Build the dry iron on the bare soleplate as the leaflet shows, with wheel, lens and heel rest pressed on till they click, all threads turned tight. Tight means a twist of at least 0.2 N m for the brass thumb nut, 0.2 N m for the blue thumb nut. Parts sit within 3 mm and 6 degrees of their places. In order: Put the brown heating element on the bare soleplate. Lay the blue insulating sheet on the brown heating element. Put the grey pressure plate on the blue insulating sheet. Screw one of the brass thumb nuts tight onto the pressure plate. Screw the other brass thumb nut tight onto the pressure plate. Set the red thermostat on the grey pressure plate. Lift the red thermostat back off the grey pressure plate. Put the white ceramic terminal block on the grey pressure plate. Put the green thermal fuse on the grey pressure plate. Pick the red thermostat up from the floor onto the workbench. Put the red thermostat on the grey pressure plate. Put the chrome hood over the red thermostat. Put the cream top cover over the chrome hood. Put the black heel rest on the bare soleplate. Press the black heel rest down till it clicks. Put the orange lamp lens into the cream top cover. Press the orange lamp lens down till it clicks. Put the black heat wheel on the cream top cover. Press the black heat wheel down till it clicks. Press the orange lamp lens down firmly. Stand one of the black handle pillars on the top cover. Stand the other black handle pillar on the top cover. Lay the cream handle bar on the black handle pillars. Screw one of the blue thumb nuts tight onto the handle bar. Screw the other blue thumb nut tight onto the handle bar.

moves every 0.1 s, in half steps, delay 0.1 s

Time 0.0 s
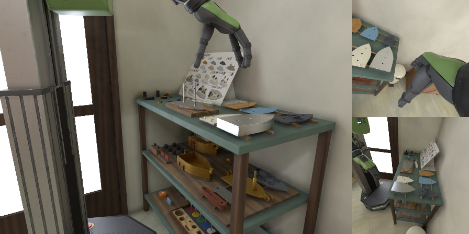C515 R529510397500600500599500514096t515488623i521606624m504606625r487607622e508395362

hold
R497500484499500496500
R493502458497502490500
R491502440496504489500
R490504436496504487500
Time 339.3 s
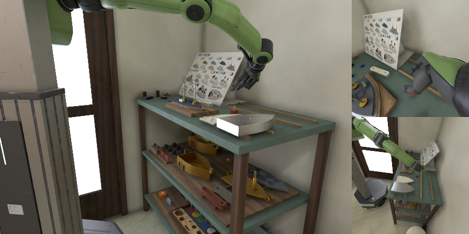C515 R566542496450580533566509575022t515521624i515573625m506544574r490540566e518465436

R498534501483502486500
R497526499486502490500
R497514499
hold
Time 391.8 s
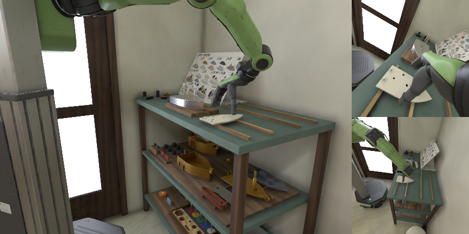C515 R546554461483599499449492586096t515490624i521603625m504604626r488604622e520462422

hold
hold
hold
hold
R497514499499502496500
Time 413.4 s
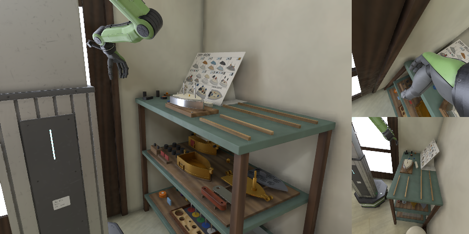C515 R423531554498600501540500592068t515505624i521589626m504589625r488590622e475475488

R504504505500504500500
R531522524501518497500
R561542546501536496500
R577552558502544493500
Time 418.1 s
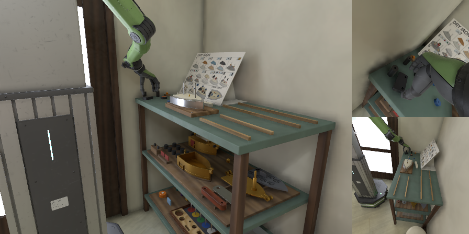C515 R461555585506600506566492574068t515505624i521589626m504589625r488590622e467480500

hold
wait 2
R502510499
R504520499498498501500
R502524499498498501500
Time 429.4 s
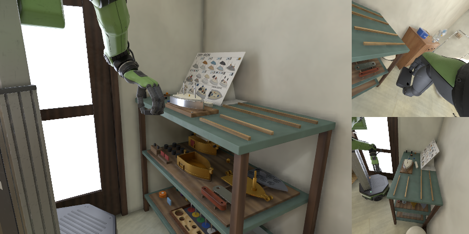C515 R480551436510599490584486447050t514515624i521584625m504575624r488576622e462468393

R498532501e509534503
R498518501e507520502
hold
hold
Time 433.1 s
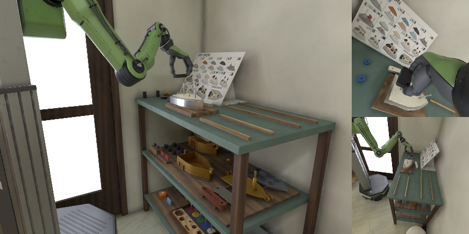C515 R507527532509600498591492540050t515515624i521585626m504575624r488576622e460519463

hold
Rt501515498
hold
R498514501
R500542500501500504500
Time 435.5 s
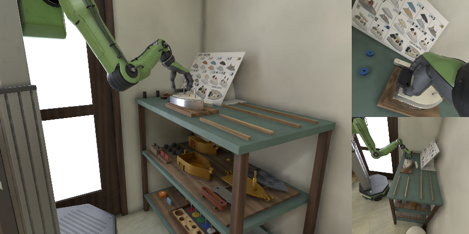C515 R507545531505600501592495539050t515515624i521584626m504575624r488576622e455522456

R498508501501500502500
R500510500
R500506500
R500504500
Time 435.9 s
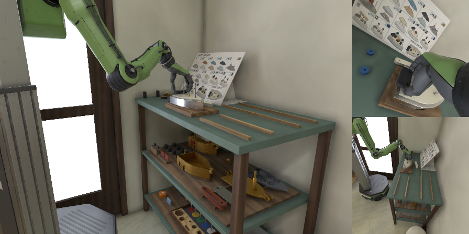C515 R507547531505600501592495539050t515515624i521585626m504575624r488576622e454523456

hold
hold
hold
Rt501508499i500492499
Rt501500500i500500501
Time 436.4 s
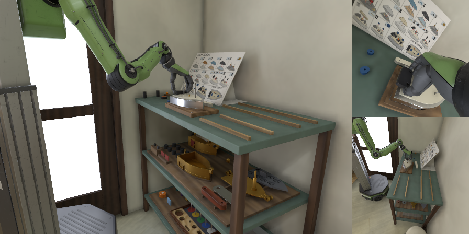C515 R507547531505600501592495539050t515515624i521585626m504575624r488576622e454523456

Rt500498500i500502500m500502500r500502500
Rt500497500i500503500m500503500r500503500
Rt500496500i500503500m500505500r500505500
Rt500491500i500507500m500510501r500512500
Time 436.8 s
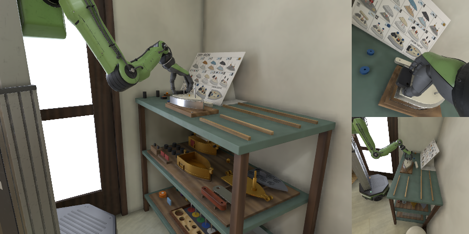C515 R507547531505600501592495539056t515512624i522588626m504578624r488579622e454523456

Rt500493500i500504500m500510501
Ri499500500
Ri500496500
Ri500497500
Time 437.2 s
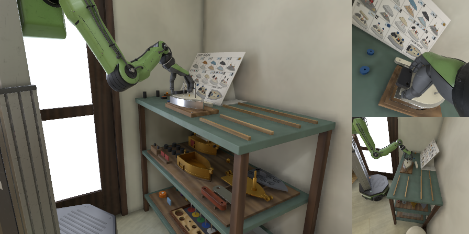C515 R507547531505600501592495539069t515505624i521590626m504588625r488589622e454523456

R500498500
R500496500
R500490500
R500484500500500500500
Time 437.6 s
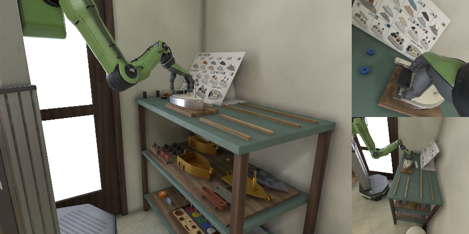C515 R507546531505600501592495539069t514505624i521589626m504588625r488589622e455522456

R500482500
R500482500499500498500
R507484508495492497500
R520490523489478491500
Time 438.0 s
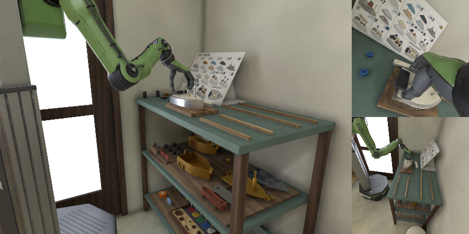C515 R508542532506600499591494541069t514505624i521589626m504588625r488589622e456522458

R527496533484470488500
R527500531484470488500
R523500526486474490500
R517498520491480490500
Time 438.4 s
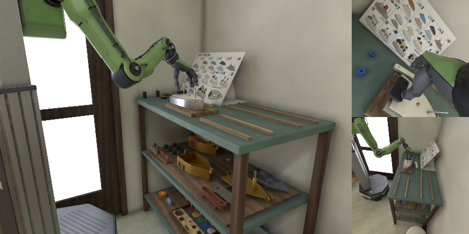C515 R513542538514599491581493558069t514505624i521589626m504588625r488589622e457521464

R511498513494486494500
hold
hold
hold
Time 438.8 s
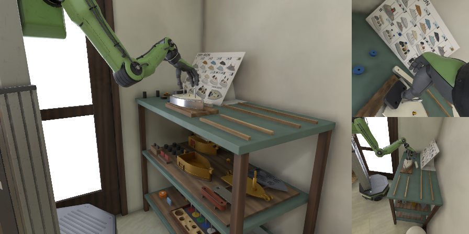C515 R515542540519598489576493565069t514505624i521589626m504588625r488589622e458520467

R498504501
R499506503
R499508503
R500508500500500500500
R499510498
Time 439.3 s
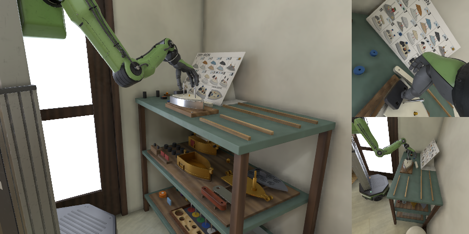C515 R515543540518598489575493565069t514505624i521589626m504588625r488589622e457520467

R500514494t501500500
R499520492t502500500
R503526491
R505532488t503499501
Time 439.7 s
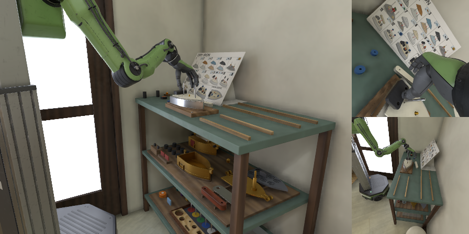C515 R515543540518598489575493565068t512506624i521589626m504588625r488589622e457521466

R506536486t505499501
R505542484
R509548481t507497501
hold
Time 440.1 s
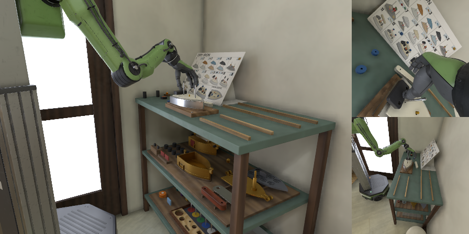C515 R514544540518598489575494565066t510507624i521589626m504588625r488589622e457521467

R510546480t509496501
Rt510495501
R512546477t512494501
R510544480
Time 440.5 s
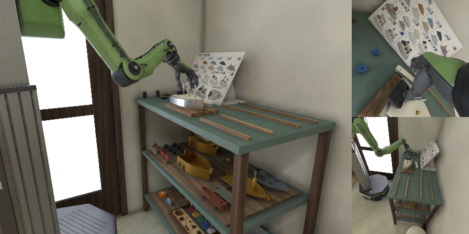C515 R514544540518598488575495565066t511508624i521589626m504588625r488589622e457521467

R511538482t513493501
R510528486t514492501
R509520489t515492501
R508512493t515492500
R505504494t515492500
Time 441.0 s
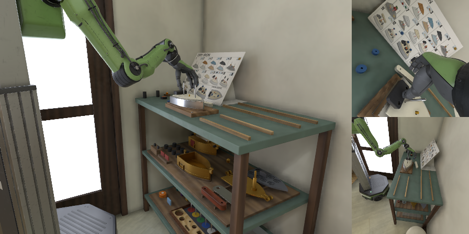C515 R515544540517598487575495566067t512506625i521589626m504588625r488589622e457520468

R503498497t515493500
R501494497t514494499
R503494497t508498499
R503492497t503500499
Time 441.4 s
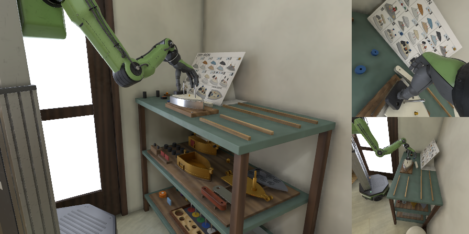C515 R515543540518598488575494565074t526499625i521589626m504588625r488589622e457520467

R501490497t491504500
R500486500t488505500
R500482500
R500476500499502498500
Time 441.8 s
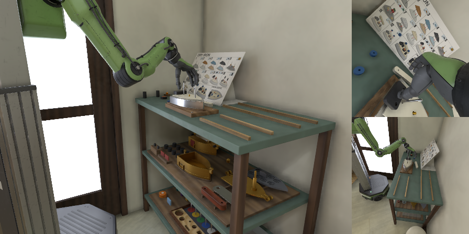C515 R515540540519598489576493565070t518503624i521589626m504588625r488589622e458520467

R500474500t498501500
R500484500
hold
R500500500
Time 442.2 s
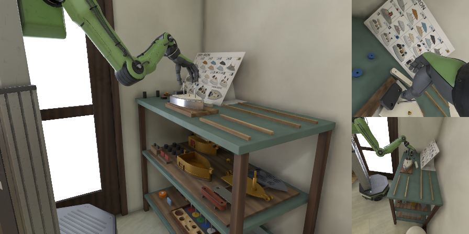C515 R515536540519597488576493565069t515504624i521589626m504588625r488589622e459519468

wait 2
Rt500498500i499502500m500495499r500499500
Rt500493501i497508500m500478491r500484496
Rt500488500i495513499m501463473r501460479
Rt500486499i495513498m502463459r502454455
Ri497508498m503478461r502470455
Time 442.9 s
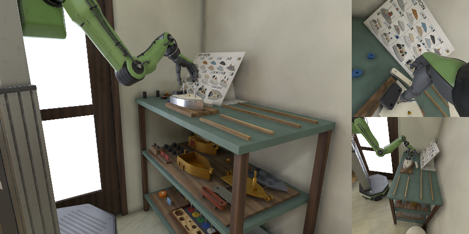C515 R515536540519597488576493565068t515495625i517600625m503557607r488559610e459519468

Rm502493477r501490470
Rm500499491
Rm500500497r500500494
Rr500500495
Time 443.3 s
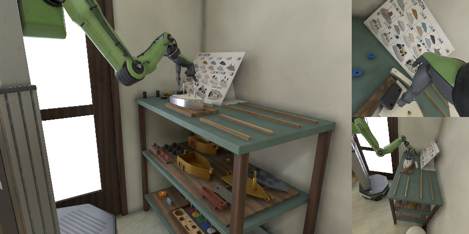C515 R515536540519597488576493565071t515488623i516605624m506544576r490540570e459519468

hold
hold
hold
B500500501
B500500511
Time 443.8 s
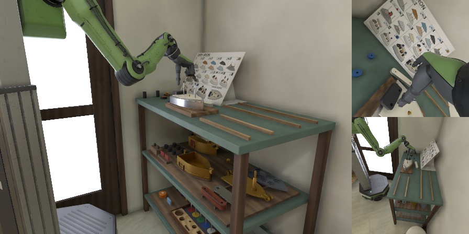C515 R515536540519597488576493565071t515488623i516605624m506544575r490540566e459519468

B500500528
R499500503 B500500544
B500500550
B500500543
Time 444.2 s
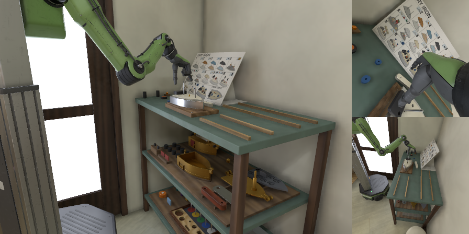C515 R509536550520598490571493570071t515488623i515605624m506544575r490540566e458519475

B500500526
hold
R501500497
hold
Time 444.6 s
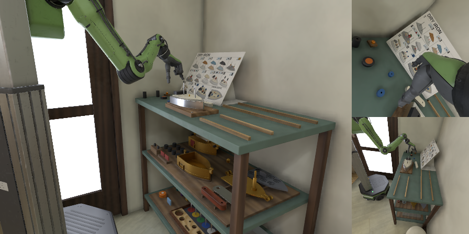C515 R501536562521597491565493576071t515488623i515605624m506544575r490540566e457519482

hold
hold
hold
hold
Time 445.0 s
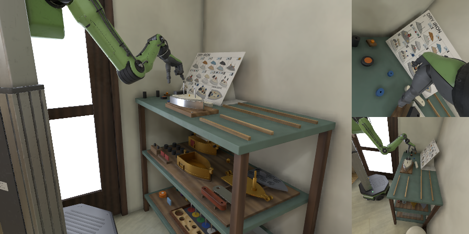C515 R502536562521597491565493576071t515488623i515605624m506544575r490540566e457519482

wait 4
R492516534504498505500t500510501i499489501
R484530568510496512500t500516501i499482498
R478538584511496513500t500515498i500484496
R477538585511496513500t500511493i501486486
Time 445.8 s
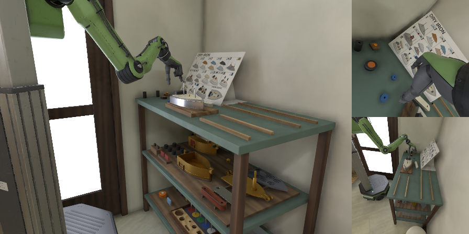C515 R499541571515599496564493576052t515500624i515590624m506544575r490540566e453519491

R474536584511496513500t501512485i502489485
R471534581511496513500t501510485i501490489
R469534581512496511500t501511489i501490495
R466534580512496511500t501511495
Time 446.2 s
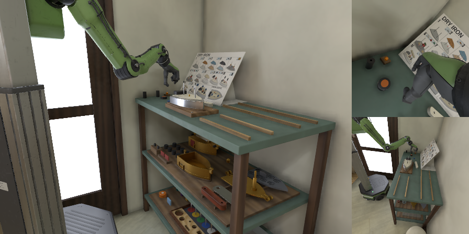C515 R493548589505600503563494578030t516515609i516576608m506544575r490540566e447516503

R465530574510496512500t501510499i501495500
R466526565509496510500t501508499i501495500
R472520551508498506500t500503499i501493498m500500498r500501499
R479516538506498505500t499496500i500497500m500500499r500501500
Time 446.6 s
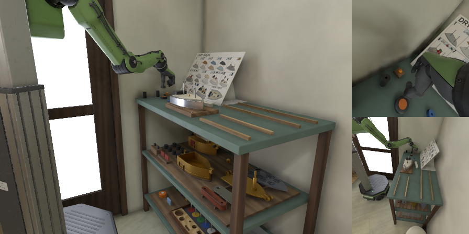C515 R487554603498600509561494579016t517525607i517569608m506544575r490540566e444512511

R488508521t500500501
R496504508t500502500i500498500
R500500500t502515494i503486493m500500498r500500498
Rt500502499i500501500m500500501r500499500
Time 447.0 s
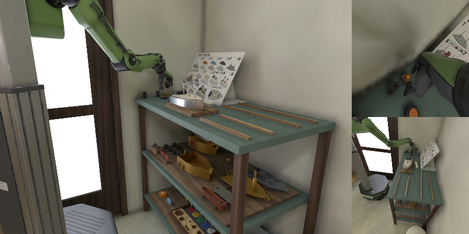C515 R484557609496599512560493579012t517527606i518564607m506544574r490541566e443510515

R501502502t500498501i499505502
R508512512500502500500
R515520522r500500501
R515524522
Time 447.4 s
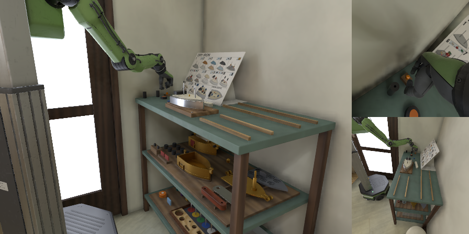C515 R485558610496599512561493579011t517528606i518566608m506544574r490540566e444507518

R511520515500500500500
R504518507
R503518501
R500516500
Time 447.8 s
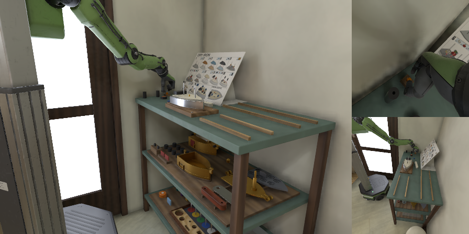C515 R487563613496599512561493579012t517528606i518566608m506544574r490540566e445503522

R500510500
R500508500
R500508500
hold
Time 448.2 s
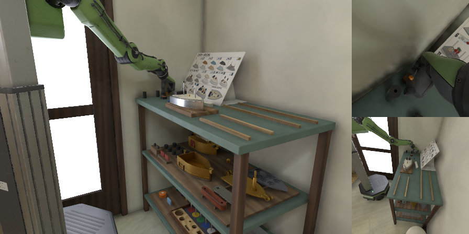C515 R487565613495599512561493579012t517528606i518566608m506544574r490540566e446502522

hold
Rt500504500i500496500
Rt500505500i500495500
hold
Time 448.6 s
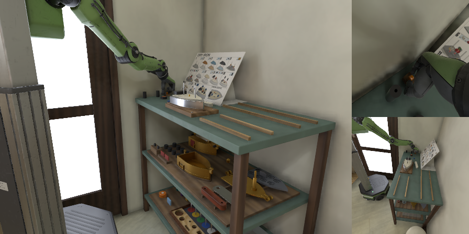C515 R487565613496599512561493579008t517530606i518563608m506544574r490540566e446502523

Ri501495500
Ri501495500
Rt500501500i501495500
Rt500498500i500499500
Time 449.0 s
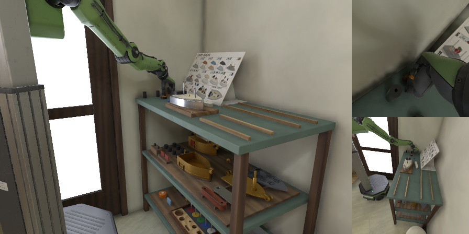C515 R487565613496599512561493579004t517533606i519559608m506544574r490540566e446502522

Rt500501499i500498498m500500498r500500498
Rt500503498i500497497m500500497r500500497
Ri501496498m500500497
Rm500500497r500500497
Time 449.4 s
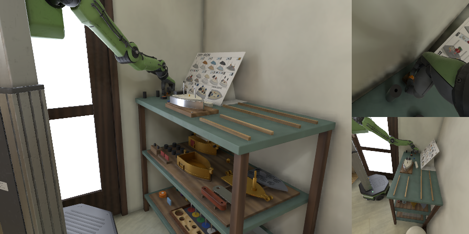C515 R487565613495599512561493579003t517533606i518558607m506544572r490540564e446502523

Rm500500497r500500497
Rm500500497
Rm500500497r500501497
hold
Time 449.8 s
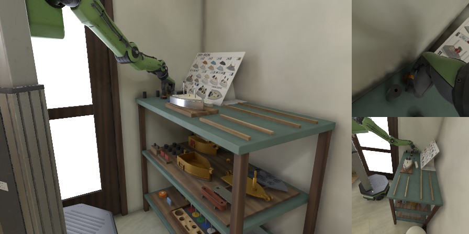C515 R487565613496599512561493579002t517534606i519558608m506544568r490540560e446502522

Rm500500497r500501498
hold
R499500503m500501498r500501498
hold
hold
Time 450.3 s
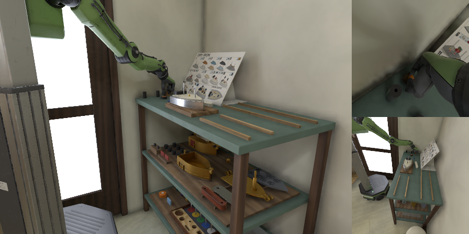C515 R487566613495599512561493579003t517534606i519558608m506544565r490542558e446502523

hold
R500498500
R500496500
R500492500
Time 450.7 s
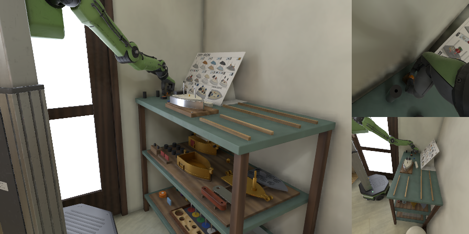C515 R487565613495599512561493579003t517534606i519558608m506545565r490542557e446502523

R500488500
R499484498
R499480498
R500472500
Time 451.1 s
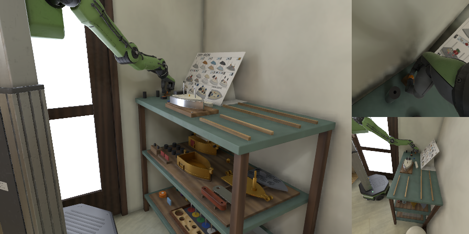C515 R487563613496599512561493579003t517534606i519558608m506545565r490542557e445503521

R498464501
R487458492
R475454481500498500500
R471456476
